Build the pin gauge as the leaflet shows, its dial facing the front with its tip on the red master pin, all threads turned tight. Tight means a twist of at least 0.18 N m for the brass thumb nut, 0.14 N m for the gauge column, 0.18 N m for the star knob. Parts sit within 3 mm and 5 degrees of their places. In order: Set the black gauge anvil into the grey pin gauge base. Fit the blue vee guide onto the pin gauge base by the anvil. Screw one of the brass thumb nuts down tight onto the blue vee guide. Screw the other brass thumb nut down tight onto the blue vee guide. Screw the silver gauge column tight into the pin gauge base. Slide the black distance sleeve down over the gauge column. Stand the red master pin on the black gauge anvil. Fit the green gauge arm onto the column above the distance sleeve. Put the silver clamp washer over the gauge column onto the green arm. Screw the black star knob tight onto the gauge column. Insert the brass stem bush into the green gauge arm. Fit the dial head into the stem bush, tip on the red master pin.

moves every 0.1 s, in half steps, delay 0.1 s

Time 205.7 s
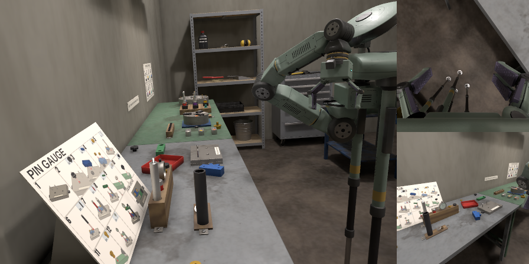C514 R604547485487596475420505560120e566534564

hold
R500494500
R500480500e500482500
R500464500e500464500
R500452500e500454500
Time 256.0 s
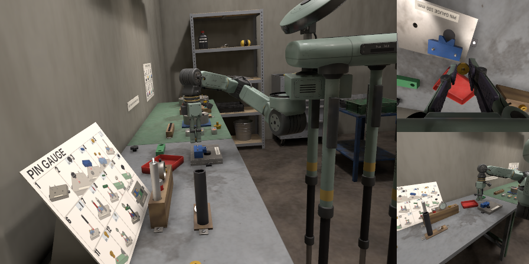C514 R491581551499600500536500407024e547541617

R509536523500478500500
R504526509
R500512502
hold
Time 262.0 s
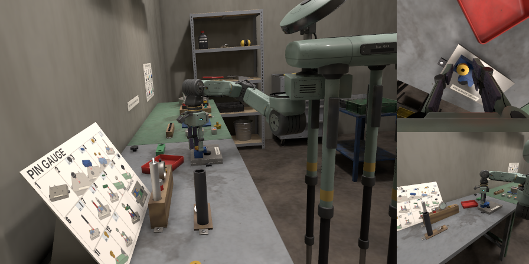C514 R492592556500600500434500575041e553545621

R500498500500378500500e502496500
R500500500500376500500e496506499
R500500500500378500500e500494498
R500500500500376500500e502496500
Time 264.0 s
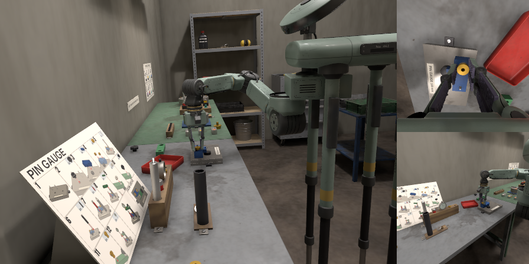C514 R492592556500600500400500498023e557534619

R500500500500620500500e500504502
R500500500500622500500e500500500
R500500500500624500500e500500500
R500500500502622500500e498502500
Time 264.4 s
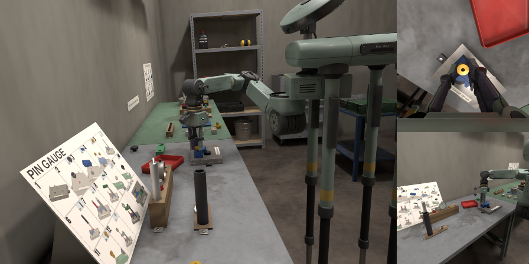C514 R492592556500600500436500577023e557535619

R500500500500622500500e500498498
R500500500500624500500e500502500
R500500500502622500500e500496500
R500500500500624500500e498502500
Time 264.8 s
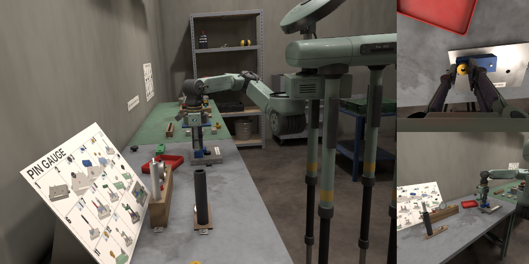C514 R492592556500600500520500598023e557535619

R500500500500622500500e500500500
R500500500500624500500e500498498
R500500500500624500500e500504502
R500500500500624500500e500494498
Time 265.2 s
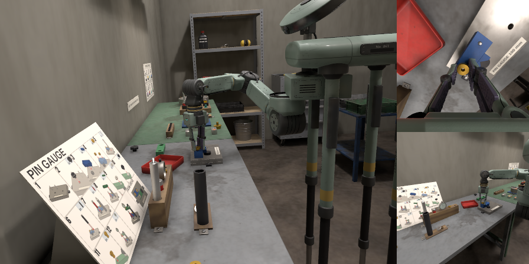C514 R492592556500600500589500546023e557535619

R500500500500622500500e508476494
R502500500500616500500e505486495
R502500500500574500500
R502500500500528500500e498504500
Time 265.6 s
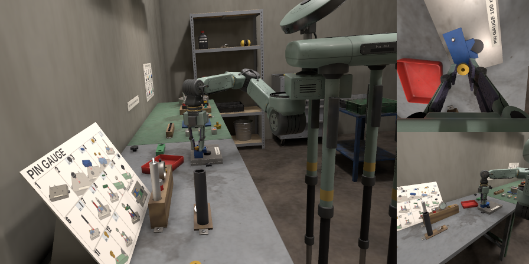C514 R492592556500600500594500465023e558532618

hold
hold
R500500500500448500517
R502500500500400500500
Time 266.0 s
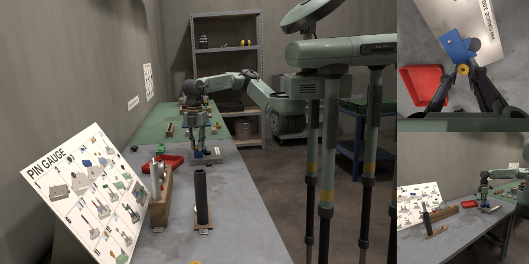C514 R492592556500600500593500463023e557533618

R502500500500380500500e479554512
R500500500500376500500
R498500500500378500500e483532502
R500500500502376500500e492514500
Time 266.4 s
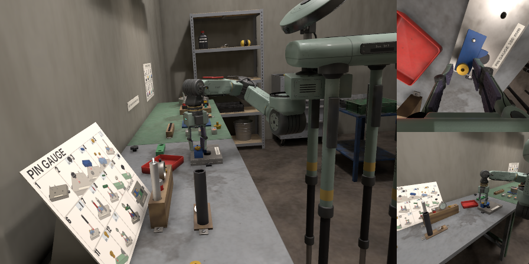C514 R492592556500600500588500548041e554543621

R500500500502378500500e496504499
R500500500500380500500e498502500
R500500500500378500500e500500500
R500500500500378500500e500500500
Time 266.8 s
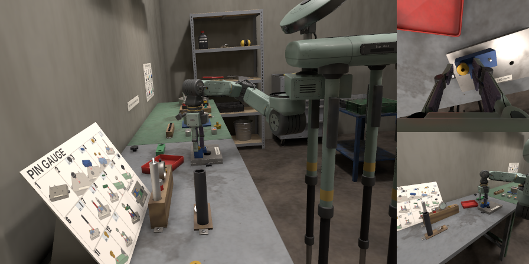C514 R492592556500600500518500598041e553545621

R500500500500376500500e500502500
R500500500500378500500e500502500
R500500500500376500500e498498498
R500500500500378500500e500500500
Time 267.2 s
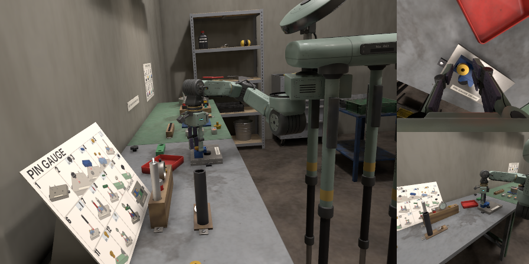C514 R492592556500600500434500575041e553545621

R500500500500378500500e502492498
R500500500500378500500e498502500
R500500500500378500500e502498500
R500500500500378500500e498504500
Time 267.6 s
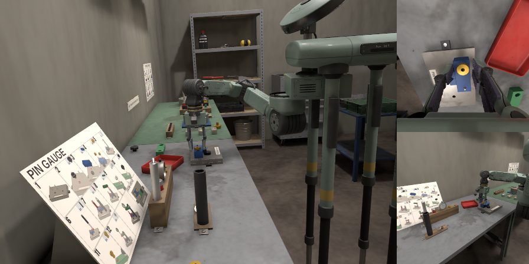C514 R492592556500600500400500496041e553545621

R500500500500376500500e500496498
R500500500500376500500e496506499
R500500500500380500500e500498500
R500500500500380500473e496504499
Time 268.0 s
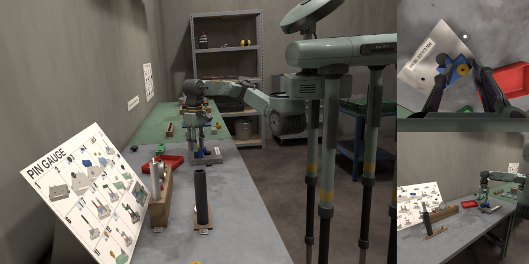C514 R492592556500600500441500419041e553545621

R500500500502378500500e500496500
R500500500500392500500e502498500
R500500500500476500500
R500500500500566500500
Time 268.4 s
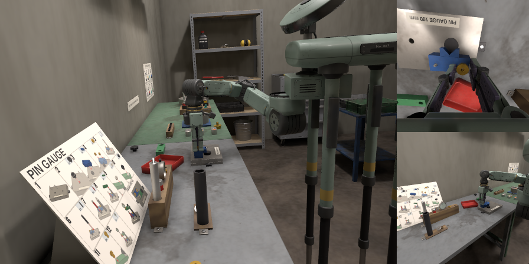C514 R492592556500600500515500401026e553545621

R500500500500614500500e512468494
R500500500500624500500
R500500500500624500500
R500500500500622500500e512466491
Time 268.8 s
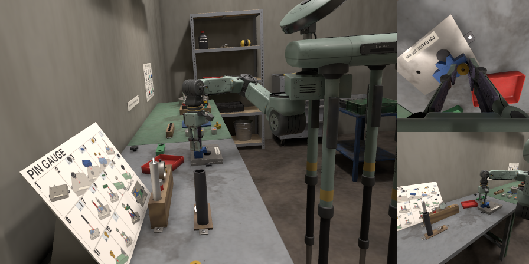C514 R492592556500600500440500420024e555539620

R500500500500624500500e502496498
R500500500500622500500e500504502
R500500500500622500500e498504502
R500500500500624500500e498504502
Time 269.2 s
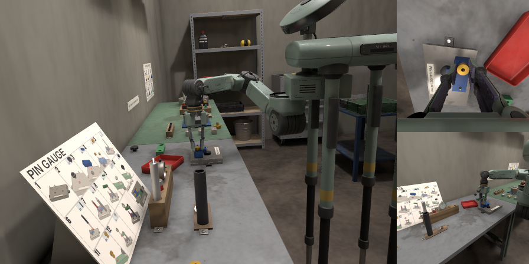C514 R492592556501600500400501497023e557535619

R500500500500624500500e500498498
R500500500502620500500e500504502
R500500500502624500500e500498500
R500500500500622500500e500500500
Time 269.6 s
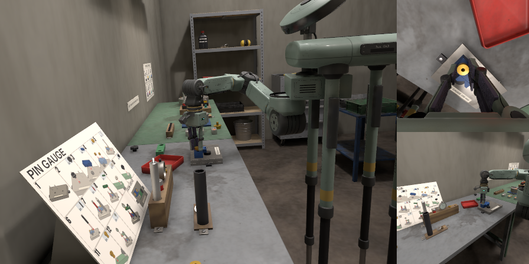C514 R492592556500600500435500576023e556536619

R500500500500624500500e503490497
R500500500502620500500e500496498
R500500500502624500500e500498500
R500500500500622500500e500498500
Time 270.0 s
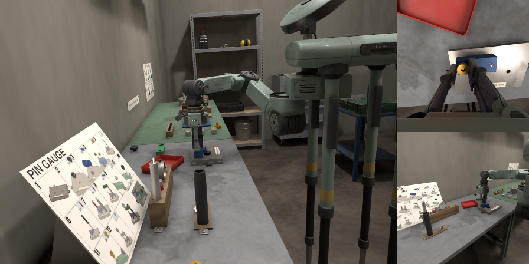C514 R492592556500600500520500598023e557535619

R500500500500622500500e500502502
R500500500500622500500e502496498
R500500500500622500500e500502500
R500500500500622500500e503490497
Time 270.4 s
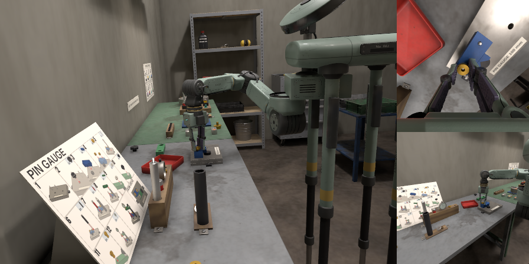C514 R492592556500600500589500546023e557535619

R502500500500624500500e500496498
R502500500500614500500e503490497
R502500500500572500500
R500500500500528500500
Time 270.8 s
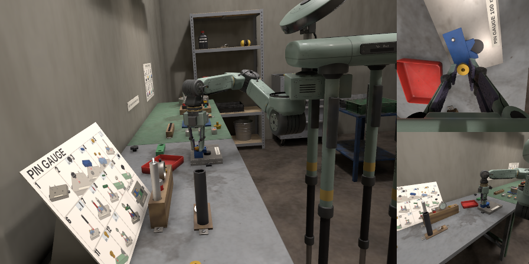C514 R492592556500600500594500465023e557533618

hold
hold
R502500500500450500517
R502500500500400500500
